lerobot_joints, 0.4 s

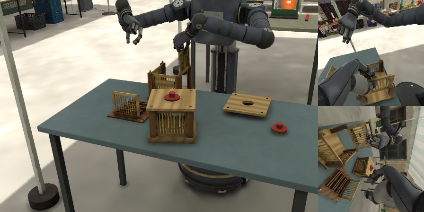R joints 57 60 -30 105 98 -72 -70, 557 -260 323, 63 7 -77, -6 100 3, 24, tips 15 27 124, 24 66 126, 7 66 125, -10 40 66, -21 39 59. L joints 80 27 -68 95 111 -75 -3, 437 -27 269, -43 -9 -90, -21 98 1, 2, tips 16 -37 125, 25 -53 126, 6 -55 125, -10 -42 58, -22 -41 53. Torso joints 693. Base. Camera 1951 721 783, -77 -46 -44, -50 87 -5
{"right_j1.pos": 57.0, "right_j2.pos": 60.3, "right_j3.pos": -30.0, "right_j4.pos": 105.4, "right_j5.pos": 98.1, "right_j6.pos": -72.0, "right_j7.pos": -70.0, "right_grip.pos": 25, "right_thumb_x.pos": 14.9, "right_thumb_y.pos": 27.4, "right_thumb_z.pos": 124.4, "right_index_x.pos": 23.8, "right_index_y.pos": 66.4, "right_index_z.pos": 125.8, "right_middle_x.pos": 6.5, "right_middle_y.pos": 66.3, "right_middle_z.pos": 125.2, "right_ring_x.pos": -9.5, "right_ring_y.pos": 40.0, "right_ring_z.pos": 66.1, "right_little_x.pos": -21.2, "right_little_y.pos": 39.1, "right_little_z.pos": 59.4, "left_j1.pos": 79.9, "left_j2.pos": 26.5, "left_j3.pos": -68.4, "left_j4.pos": 94.9, "left_j5.pos": 111.3, "left_j6.pos": -74.6, "left_j7.pos": -2.7, "left_grip.pos": 2, "left_thumb_x.pos": 15.6, "left_thumb_y.pos": -36.8, "left_thumb_z.pos": 124.6, "left_index_x.pos": 24.8, "left_index_y.pos": -52.7, "left_index_z.pos": 126.0, "left_middle_x.pos": 5.6, "left_middle_y.pos": -54.7, "left_middle_z.pos": 124.8, "left_ring_x.pos": -10.1, "left_ring_y.pos": -42.0, "left_ring_z.pos": 58.0, "left_little_x.pos": -21.6, "left_little_y.pos": -41.2, "left_little_z.pos": 52.8, "t1.pos": 692.8, "forward.pos": 0.0, "left.pos": 0.0, "turn_left.pos": 0.0}

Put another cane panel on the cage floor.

{"right_j1.pos": 56.9, "right_j2.pos": 60.3, "right_j3.pos": -30.0, "right_j4.pos": 105.4, "right_j5.pos": 98.2, "right_j6.pos": -72.0, "right_j7.pos": -70.1, "right_grip.pos": 25, "right_thumb_x.pos": 14.8, "right_thumb_y.pos": 27.2, "right_thumb_z.pos": 124.4, "right_index_x.pos": 23.7, "right_index_y.pos": 66.5, "right_index_z.pos": 125.8, "right_middle_x.pos": 6.5, "right_middle_y.pos": 65.9, "right_middle_z.pos": 125.2, "right_ring_x.pos": -9.6, "right_ring_y.pos": 40.6, "right_ring_z.pos": 65.5, "right_little_x.pos": -21.0, "right_little_y.pos": 39.0, "right_little_z.pos": 59.5, "left_j1.pos": 76.0, "left_j2.pos": 27.2, "left_j3.pos": -69.6, "left_j4.pos": 95.8, "left_j5.pos": 108.3, "left_j6.pos": -72.0, "left_j7.pos": -4.9, "left_grip.pos": 0, "left_thumb_x.pos": 14.6, "left_thumb_y.pos": -44.8, "left_thumb_z.pos": 122.6, "left_index_x.pos": 22.9, "left_index_y.pos": -47.7, "left_index_z.pos": 124.6, "left_middle_x.pos": 5.5, "left_middle_y.pos": -52.2, "left_middle_z.pos": 123.6, "left_ring_x.pos": -10.2, "left_ring_y.pos": -42.2, "left_ring_z.pos": 57.6, "left_little_x.pos": -21.2, "left_little_y.pos": -41.2, "left_little_z.pos": 52.8, "t1.pos": 692.8, "forward.pos": 0.0, "left.pos": 0.0, "turn_left.pos": 0.0}
